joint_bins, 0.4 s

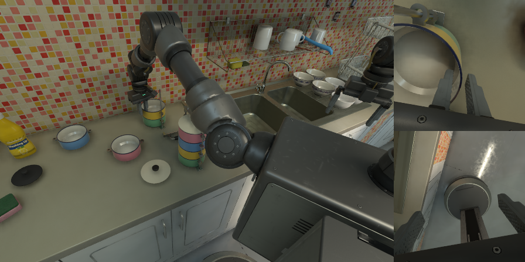R joints 152 -6 -134 99 -27 53 -158, 457 -7 322, 0 0 -100, 0 -100 0, 110. L joints -39 128 -48 78 4 40 10, 308 781 91, 0 0 -100, -96 28 0, 20. Torso joints 724. Base. Camera -256 186 678, 67 34 -66, 51 -86 7

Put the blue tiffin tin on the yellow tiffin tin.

128 128 128 129 128 128 128 255 138 134 121 130 127 135 127 45 128 128 128 128
